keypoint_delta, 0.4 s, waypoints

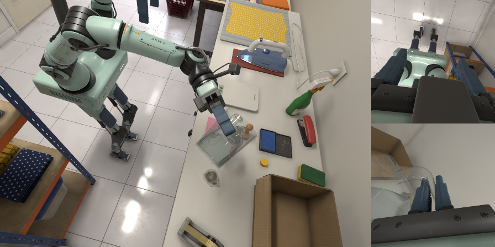R 152 424 261, 41 15 -90, -40 -86 -33, 13. L -80 363 660, 0 100 0, -23 0 -97, 94. Camera 769, 9 84 54, 99 -10 0

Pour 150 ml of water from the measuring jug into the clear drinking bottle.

R502497503494488494505510503 L500500500
